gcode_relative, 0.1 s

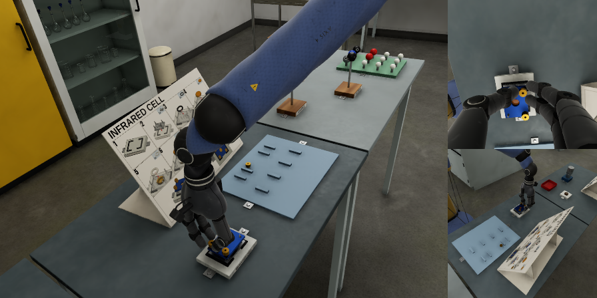R 842 289 56, 0 0 -100, 97 -25 0, 12, tips 0 -18 176, 15 16 178, -15 16 178. Camera 491 718 684, 46 -69 -57, -86 -49 -10

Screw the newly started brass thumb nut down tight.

G91 G1 X0.0 Y0.0 Z0.0 A0.0 B0.0 C0.0 S6.6
M100 (thumb) 0.0 3.3 0.0
M100 (index) 0.0 -4.9 -0.1
M100 (middle) 0.0 -5.1 0.0
